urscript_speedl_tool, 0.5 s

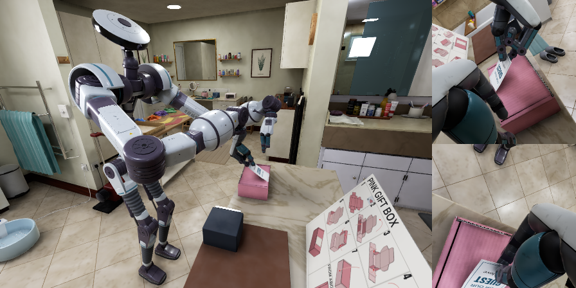R 157 449 834, 66 72 -21, -56 66 50, 0, tips 22 51 152, 26 65 155, 9 56 78. L 257 434 981, 0 100 1, 27 -1 96, 11, tips 21 -35 153, 23 -80 155, 9 -54 93. Base. Camera 585, -1 38 93, 100 3 0

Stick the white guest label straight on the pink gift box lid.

speedl(in_tool([0.011, 0.031, 0.000, 0.05, -0.01, 0.00]), a=5) # right
rq_move(255) # right
set_thumb([0.000, 0.000, 0.000]) # right
set_index([0.000, 0.000, 0.000]) # right
set_middle([0.000, 0.000, 0.000]) # right
speedl(in_tool([0.000, 0.000, 0.000, 0.00, 0.00, 0.00]), a=5) # left
rq_move(230) # left
set_thumb([0.000, 0.000, 0.000]) # left
set_index([0.000, 0.000, 0.000]) # left
set_middle([0.000, 0.000, 0.000]) # left
set_base([0.000, 0.000, 0.000])
